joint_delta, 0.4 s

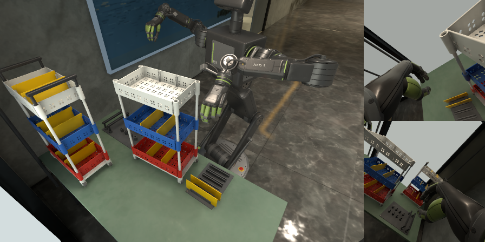R joints 102 125 -69 118 128 -67 -29, 272 -448 587, 36 17 -92, 83 39 39, 25, tips 15 27 124, 24 66 125, 6 67 125, -10 40 66, -22 39 60. L joints 130 65 -119 132 60 -83 88, 445 289 496, 15 7 -99, -92 -36 -16, 16, tips 15 -31 124, 24 -62 125, 6 -62 125, -10 -40 66, -22 -39 60. Torso joints 469. Base. Camera 876 738 1002, -43 -63 -64, -81 58 -2

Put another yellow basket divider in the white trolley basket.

R499498504499500498503501t500499501r500500500l500500499 L341567442482313616518501t500501500i500500500m500500500r500500499l500500500 T498 B500500500
